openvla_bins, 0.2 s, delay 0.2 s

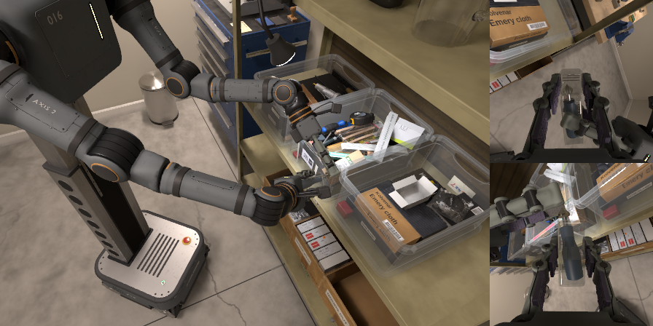R 171 53 814, 56 -16 82, 17 98 8, 34. L 225 13 805, 50 87 0, -14 8 -99, 31. Camera 907, -1 -67 -75

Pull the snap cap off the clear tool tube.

128 128 128 128 128 128 0 139 139 127 128 128 128 3
